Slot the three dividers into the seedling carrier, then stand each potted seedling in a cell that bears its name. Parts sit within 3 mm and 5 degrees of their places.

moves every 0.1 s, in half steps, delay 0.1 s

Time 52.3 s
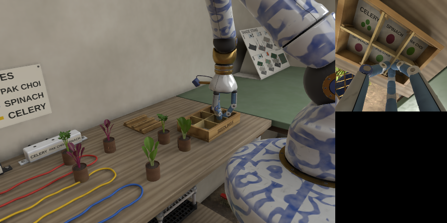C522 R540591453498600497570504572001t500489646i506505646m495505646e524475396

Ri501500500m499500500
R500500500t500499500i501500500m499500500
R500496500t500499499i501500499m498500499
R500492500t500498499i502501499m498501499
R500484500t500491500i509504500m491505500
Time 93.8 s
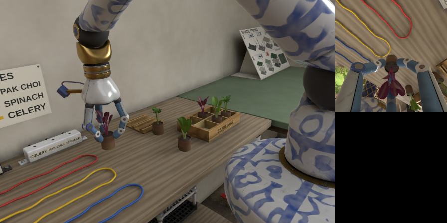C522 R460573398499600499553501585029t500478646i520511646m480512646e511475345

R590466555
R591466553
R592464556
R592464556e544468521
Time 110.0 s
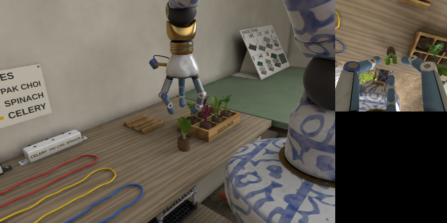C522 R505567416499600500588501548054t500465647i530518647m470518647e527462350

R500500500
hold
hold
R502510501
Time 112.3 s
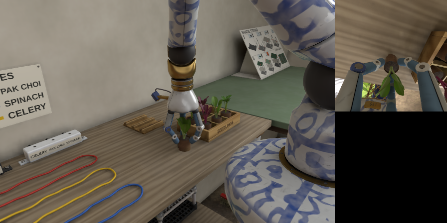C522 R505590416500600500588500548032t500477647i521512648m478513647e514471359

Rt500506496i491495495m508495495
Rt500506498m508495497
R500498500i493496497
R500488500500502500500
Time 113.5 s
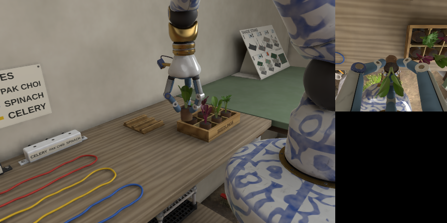C522 R509563423501600498598500521029t500478646i519511646m480511646e523464354

R544456581499534497500i494495497m507497497
R548476589499532497500
R551490592498532499500e470528579
R551496592498532499500
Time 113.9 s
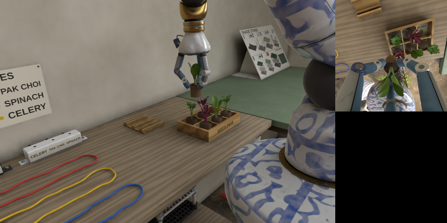C522 R519555440502600496600498496028t500478646i519511646m480511646e519468368

R552500590498532499500
R550504587500532500500
R548506582500530500500
R536512565500524500500
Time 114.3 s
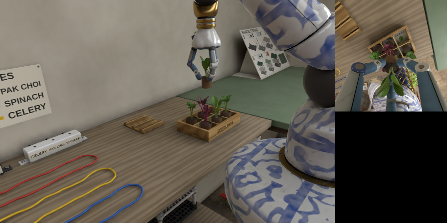C522 R530556460501600494596498472028t500478646i520511646m481511646e517475387

R525518546500518500500
R514516525
R505512510
hold
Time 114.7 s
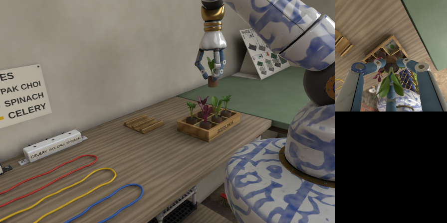C522 R535559468500600493593497462028t500478646i520511646m481511646e518479395

R500500500
hold
hold
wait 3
R499510502t500505498i494496498m505497498
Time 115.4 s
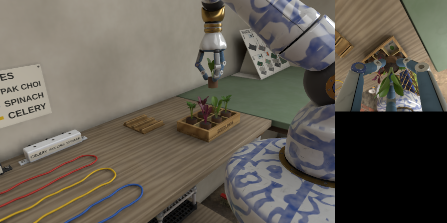C522 R535560468500600494593497462028t500478646i519511646m481511646e518479394

R499522504t500503499i497497499m502498499
R499542502500502500500
R498560499e483526511
R497574501t500504498i496497498m504498498
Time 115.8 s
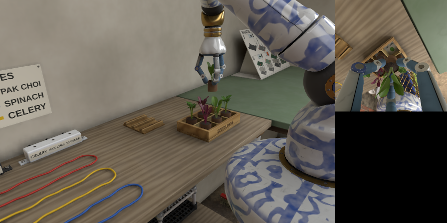C522 R534565469500600494592497462029t500478646i520511646m480511646e517481396

R500580500t500505498i495497498
R502568501i494496498m506497498
R500552500502500501500i493496497
R501534498
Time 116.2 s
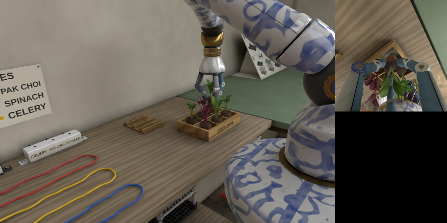C522 R534582469500600493592497462029t500478646i520511646m480511646e513489401

R500520500
R500512500
R500506500
R500502500
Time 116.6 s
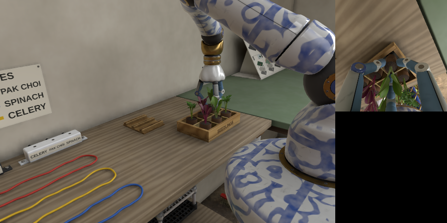C522 R534587469500600494592498461029t500478646i519510646m480511646e513490401

hold
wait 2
R501500498t500503499i497498499m503498499
Rt500499500i500500501m501500500
R501500498i501501500m499500500
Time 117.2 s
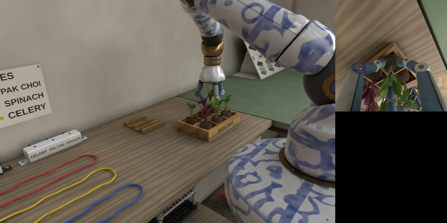C522 R534587469500600494592498461029t500478646i520510646m480511646e513490401

Rt500498500i501501500m498501500
Rt500498500i502501499m498501500
Rt500498500m498501500
Rt500498500i502501500m499501500
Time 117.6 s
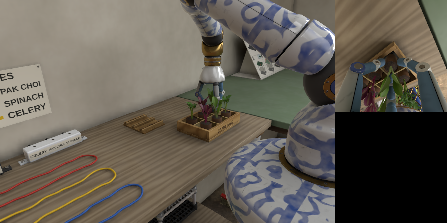C522 R534587468500600494592498461034t500475646i521512646m478512646e513490401

R500498500t500498500i502501500
Ri502502500m499501500
hold
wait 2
R500488500t500493500i505503500m495503500
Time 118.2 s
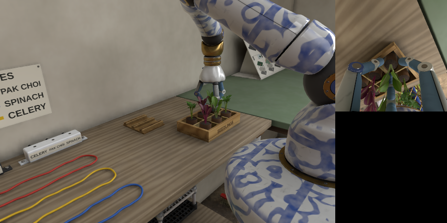C522 R534587468500600494592498461039t500473646i524514646m476514646e513490401

R501474498t500492500i506504500m494504500
R501454498
R501434498e505478481
R500416500
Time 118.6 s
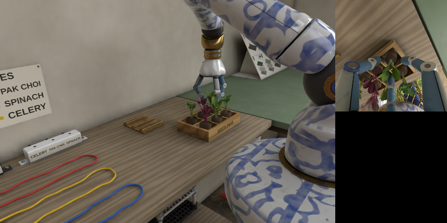C522 R534579468500600494592498461052t500465646i529517646m471517646e514487399

R500404500501500498500
R501400498503500499500
R500398496504500500500
R498400493504500500500
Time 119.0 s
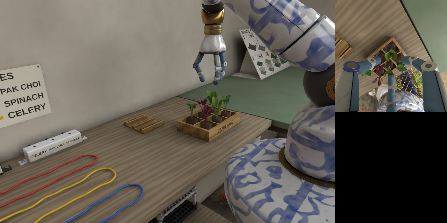C522 R534558468500600496592498461054t500465646i530518646m470518646e517480393

R497410490504500500500e513470471
R496436483e507478471
R491464478502500501500e503484469
R494492483
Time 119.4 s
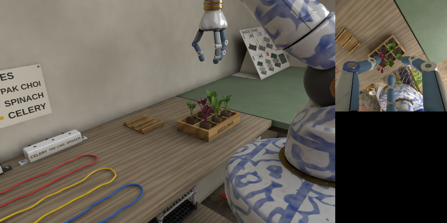C522 R533541465500600500592500461054t500465646i530518646m470518646e520472384

R497510490
R501514498
R500508500
R500504500
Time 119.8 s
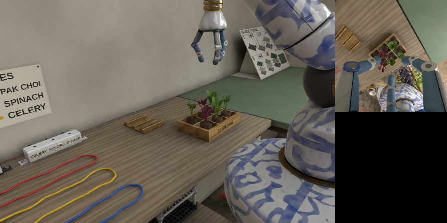C522 R533543463500600500592500461054t500465646i530518646m470518646e520472383

hold
hold
hold
hold
